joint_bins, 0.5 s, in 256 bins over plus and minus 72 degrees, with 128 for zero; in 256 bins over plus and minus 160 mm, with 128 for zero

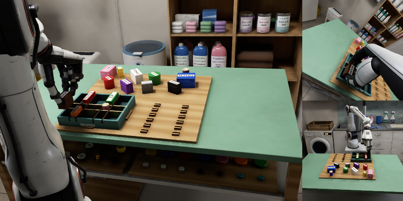R joints -33 -17 128 -44 48 39, 476 197 112, 1 -1 -100, 100 -1 1, 44, tips 21 34 176, 34 98 178, 9 98 178, -14 61 80, -31 59 72. Torso joints 412. Base. Camera -332 -343 559, 84 26 -47, 25 -97 -8

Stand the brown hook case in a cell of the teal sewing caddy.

129 130 135 126 116 138 55 128 128 128 128 128 128 128 128 128 128 128 128 128 128 128 128 128 128 128
